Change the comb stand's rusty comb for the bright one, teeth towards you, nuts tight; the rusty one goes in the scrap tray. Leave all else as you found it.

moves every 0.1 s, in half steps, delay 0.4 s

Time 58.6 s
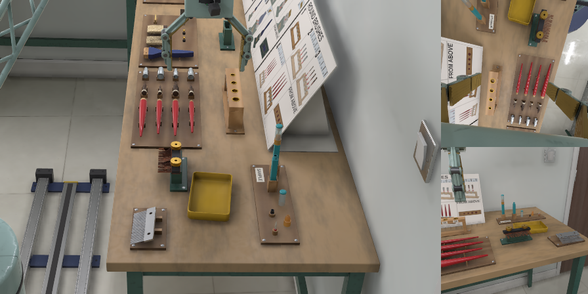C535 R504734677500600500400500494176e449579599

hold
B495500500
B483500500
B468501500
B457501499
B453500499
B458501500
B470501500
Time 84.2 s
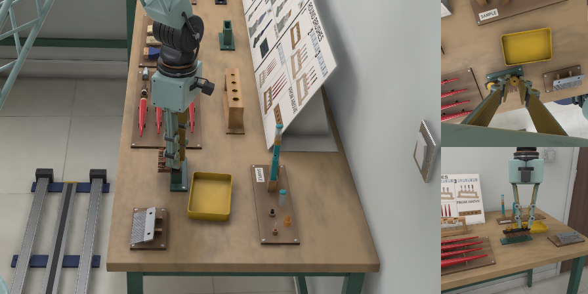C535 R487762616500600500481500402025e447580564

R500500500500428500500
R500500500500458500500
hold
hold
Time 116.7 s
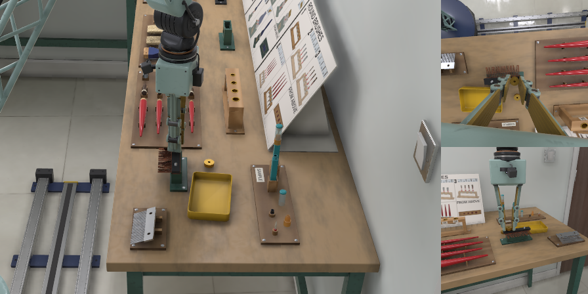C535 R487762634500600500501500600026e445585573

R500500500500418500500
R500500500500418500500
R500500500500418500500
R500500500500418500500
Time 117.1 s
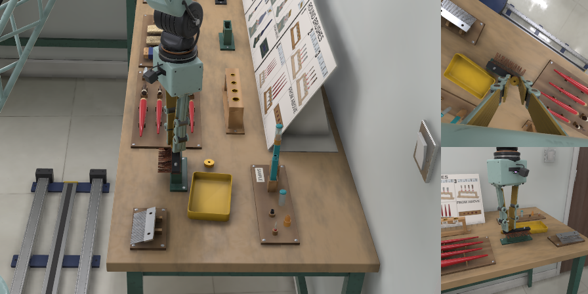C535 R487762634500600500443500582026e445585573

R500500500500418500500
R500500500500418500500
R500500500500418500500
R500500500500418500500
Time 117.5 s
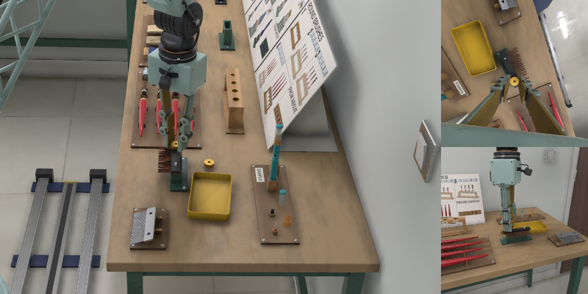C535 R487762634500600500406500534026e445585573

R500500500500418500500
R500500500500418500500
R500500500500418500500
R500500500500418500500
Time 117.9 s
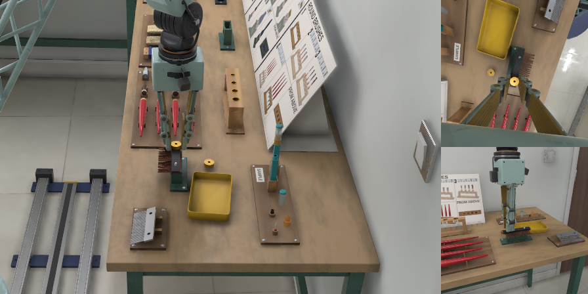C535 R487762634500600500404500473026e445585573

R500500500500418500500
R500500500500418500500
R500500500500418500500
R500500500500418500500
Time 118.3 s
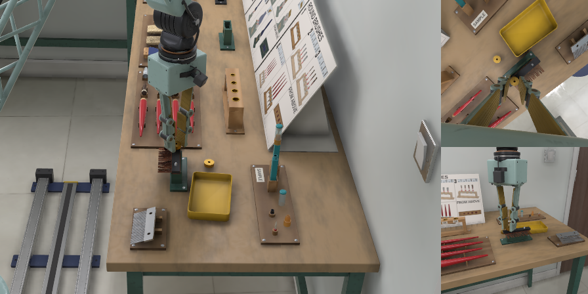C535 R486762634500600500437500422026e445585573

R500500500500418500500
R500500500500418500500
R500500500500418500500
R500500500500418500500
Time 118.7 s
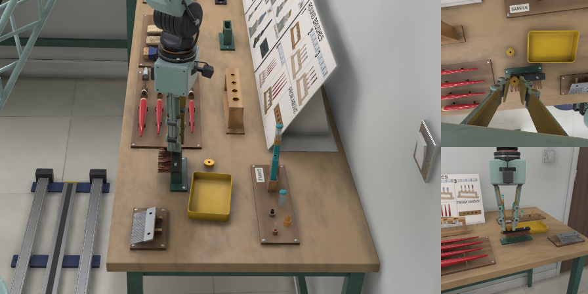C535 R486762634500600500495500400026e445585573

R500500500500428500500
R500500500500458500500
hold
hold
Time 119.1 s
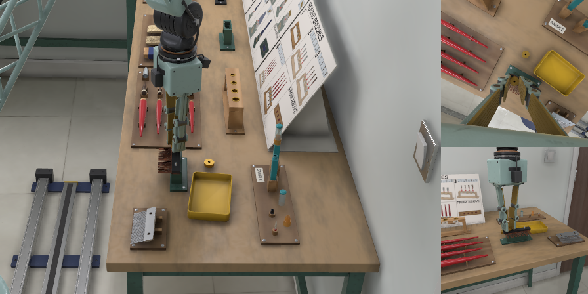C535 R486762634500600500554500416026e445585573

R500500500500504500510
R500500500500514500508
R500500500500540500500
R500500500500566500500
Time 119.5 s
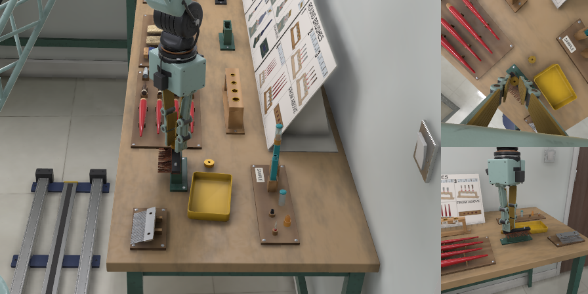C535 R486762634500600500568500427026e445585573

R500500500500580500500
R500500500500582500500
R500500500500580500500
R500500500500580500500
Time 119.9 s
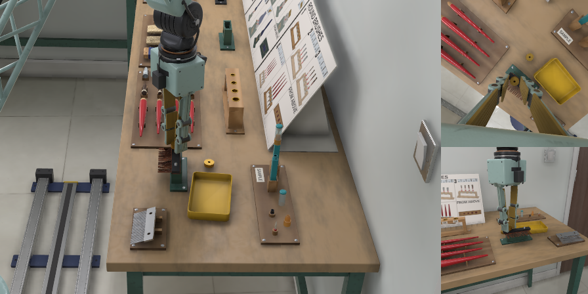C535 R486762634500600500545500411034e445585573

R500500500500580500500
R500500500500582500500
R500500500500582500500
R500500500500582500500
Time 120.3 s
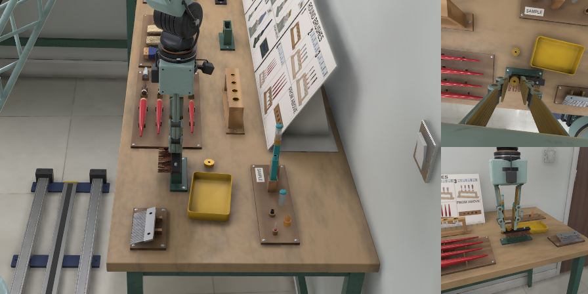C535 R487762634500600500486500401034e445585573

R500500500500580500500
R500500500500580500500
R500500500500580500500
R500500500500580500500
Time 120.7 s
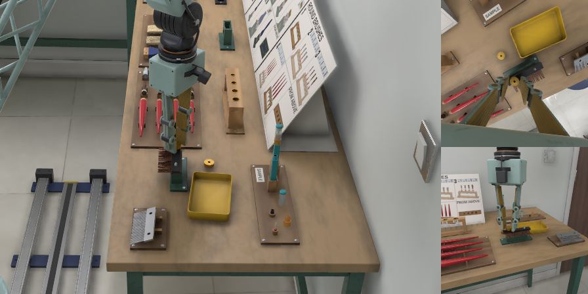C535 R487762634500600500431500428034e445585573

R500500500500580500500
R500500500500582500500
R500500500500580500500
R500500500500580500500
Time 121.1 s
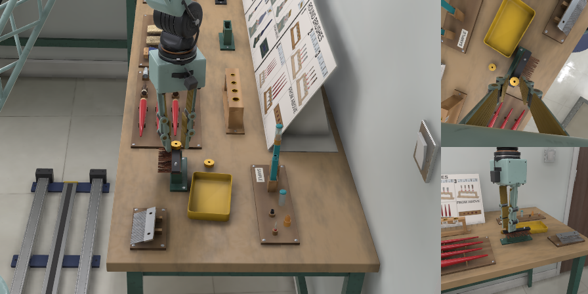C535 R487762634500600500402500480034e445585573

R500500500500580500500
R500500500500580500500
R500500500500580500500
R500500500500582500500
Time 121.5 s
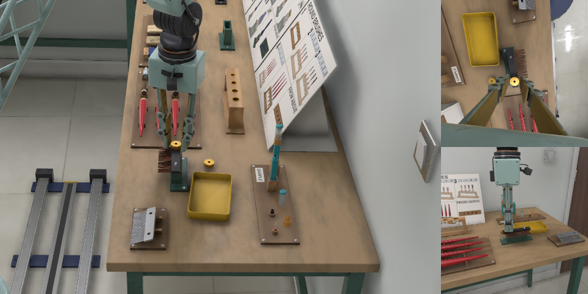C535 R487762634500600500408500540034e445585573

R500500500500582500500
R500500500500580500500
R500500500500580500500
R500500500500580500500
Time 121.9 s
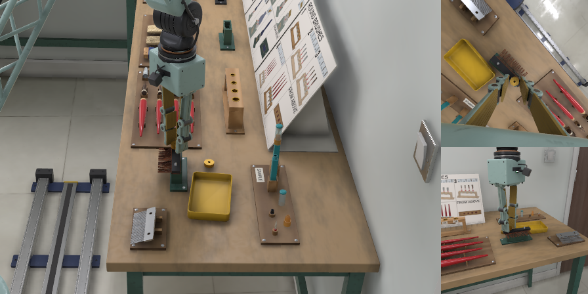C535 R487762634500600500448500585034e445585573

R500500500500580500500
R500500500500580500500
R500500500500582500500
R500500500500582500500
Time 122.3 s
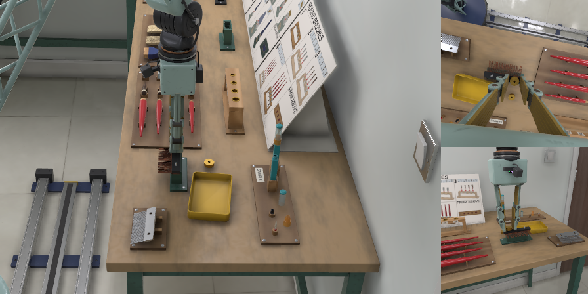C535 R487762634500600500506500600034e445585573

R500500500501582499500
R500500500501574499481
R500500500500548500500
R500500500500512500500
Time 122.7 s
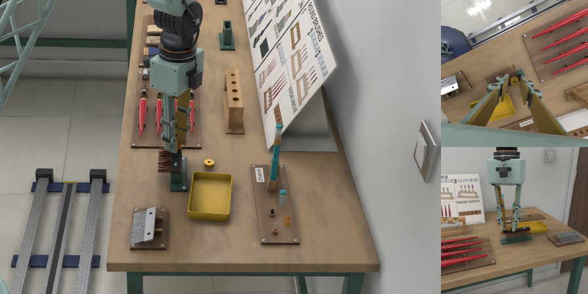C535 R487762634500600499563500578034e445585573

R500500500500468500500
R500500500500434500500
R500500500500418500500
R500500500500416500500
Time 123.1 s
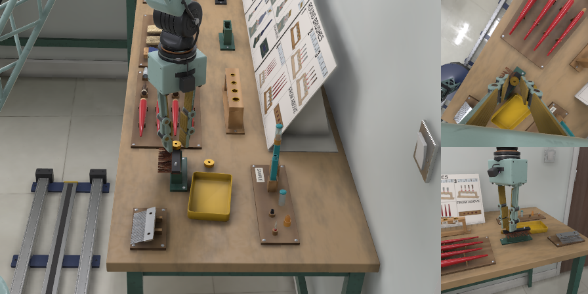C535 R487762634500600500586500551026e445585573

R500500500500418500500
R500500500500418500500
R500500500500418500500
R500500500500418500500
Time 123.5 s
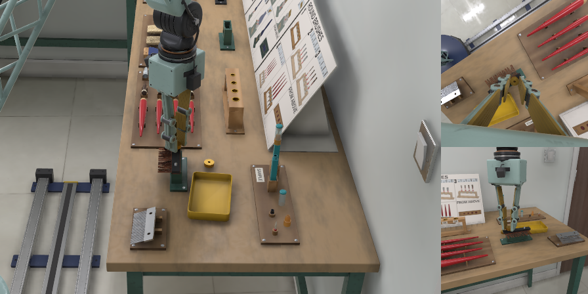C535 R487762634500600500546500589025e445585573

R500500500500418500500
R500500500500418500500
R500500500500418500500
R500500500500418500500
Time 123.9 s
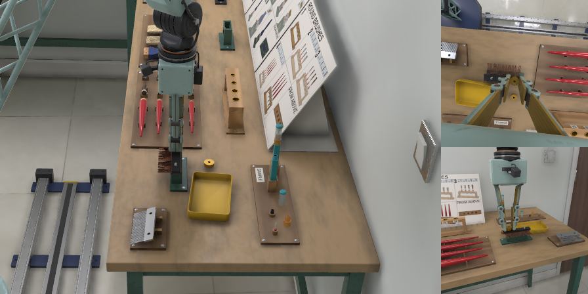C535 R487762634500600500486500599025e445585573

R500500500500418500500
R500500500500418500500
R500500500500418500500
R500500500500418500500
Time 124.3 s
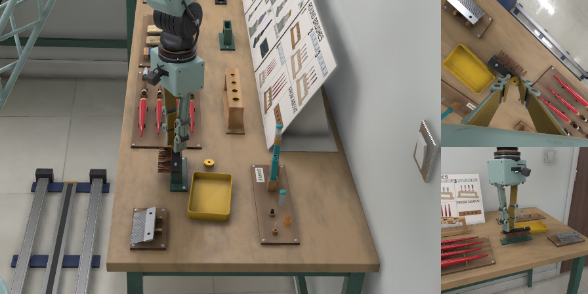C535 R487762634500600500431500573025e445585573

R500500500500418500500
R500500500500418500500
R500500500500418500500
R500500500500418500500
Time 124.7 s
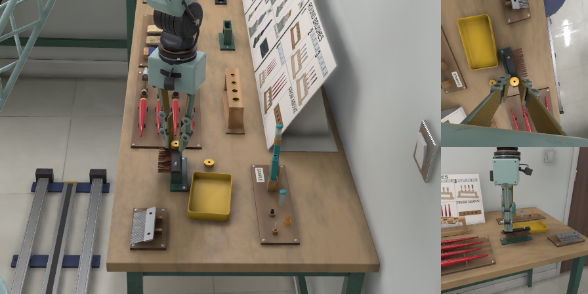C535 R487762634500600500402500519025e445585573

R500500500500416500500
R500500500500418500500
R500500500500418500500
R500500500500418500500
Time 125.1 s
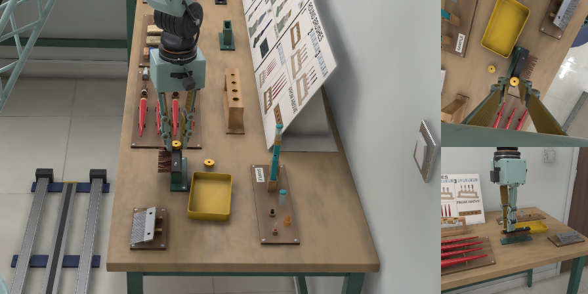C535 R487762634500600500409500458025e445585573

R500500500500418500500
R500500500500418500500
R500500500500418500500
R500500500500418500500
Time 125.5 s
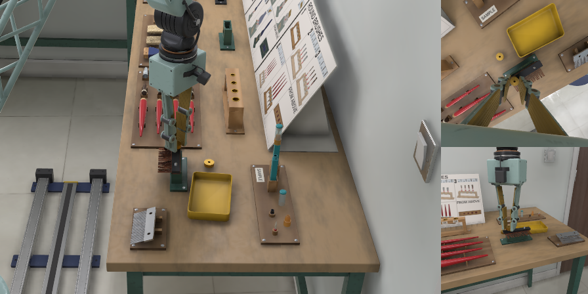C535 R487762634500600500450500413025e445585573

R500500500500418500500
R500500500500418500500
R500500500500418500500
R500500500500428500500
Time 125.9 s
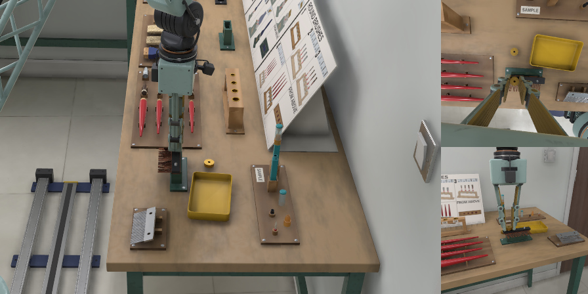C535 R487762634500600500510500401025e445585573

R500500500500458500500
hold
hold
R500500500500504500510
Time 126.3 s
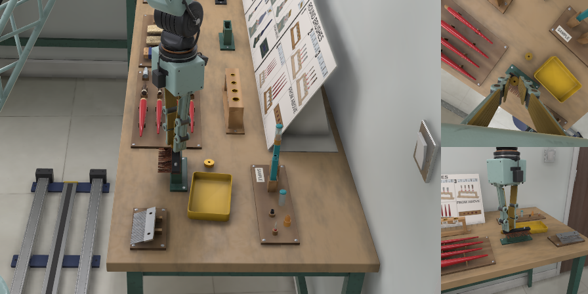C535 R487762634500600500564500423025e445585573

R500500500500514500509
R500500500500540500500
R500500500500566500500
R500500500500580500500
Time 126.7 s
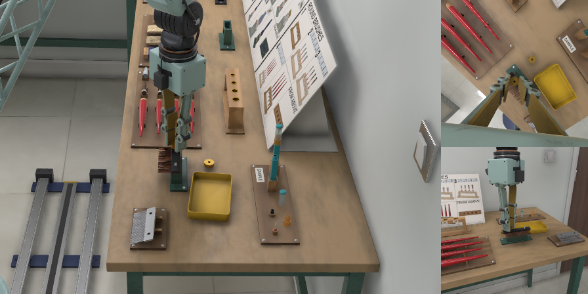C535 R487762634500600500568500426025e445585573

R500500500500582500500
R500500500500580500500
R500500500500580500500
R500500500500582500500
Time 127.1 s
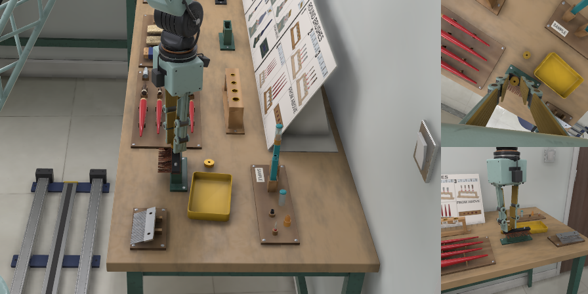C535 R487762634500600500531500405034e445585573

R500500500500582500500
R500500500500580500500
R500500500500580500500
R500500500500580500500
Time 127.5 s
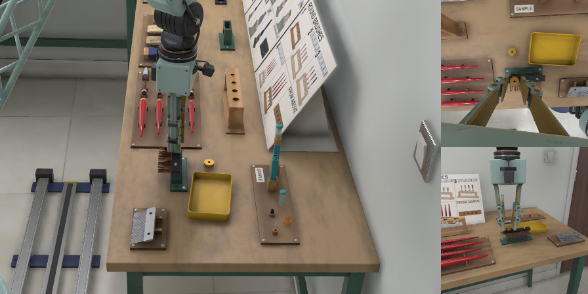C535 R487762634500600500471500404034e445585573

R500500500500582500500
R500500500500580500500
R500500500500580500500
R500500500500582500500
